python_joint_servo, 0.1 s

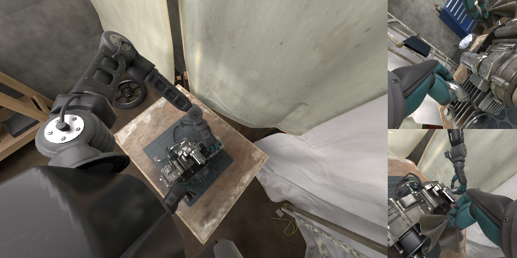R joints -33 21 -74 125 -76 -65 55, 131 55 211, 36 0 -93, 86 39 33, 0, tips 13 36 125, 22 49 125, 3 51 126, -12 47 122. L joints 79 64 -122 117 119 -19 -90, 368 151 194, 24 -19 -95, 18 97 -15, 21, tips 10 -31 123, 20 -65 125, 3 -69 125, -14 -84 121. Torso joints 311. Base. Camera 192 47 890, 21 31 -93, 83 -56 0
right.servo_j([-0.579, 0.362, -1.296, 2.176, -1.326, -1.126, 0.957])
right.gripper.move(0.000)
right.move_thumb(0.013, 0.036, 0.125)
right.move_index(0.022, 0.049, 0.125)
right.move_middle(0.003, 0.051, 0.126)
right.move_ring(-0.012, 0.047, 0.122)
left.servo_j([1.372, 1.116, -2.124, 2.038, 2.079, -0.325, -1.573])
left.gripper.move(0.021)
left.move_thumb(0.010, -0.031, 0.123)
left.move_index(0.020, -0.065, 0.125)
left.move_middle(0.003, -0.069, 0.125)
left.move_ring(-0.014, -0.084, 0.121)
torso.move(0.311)
base.move(0.000, 0.000, 0.000)

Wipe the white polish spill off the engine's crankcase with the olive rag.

right.servo_j([-0.609, 0.226, -1.367, 1.958, -1.577, -1.260, 1.171])
right.move_thumb(0.021, 0.079, 0.100)
right.move_index(0.018, 0.023, 0.111)
right.move_middle(0.005, 0.036, 0.118)
left.servo_j([1.347, 1.132, -2.099, 2.040, 2.116, -0.323, -1.599])
left.gripper.move(0.007)
left.move_thumb(0.030, -0.068, 0.104)
left.move_index(0.020, -0.040, 0.115)
left.move_middle(0.004, -0.056, 0.120)
left.move_ring(-0.014, -0.077, 0.120)
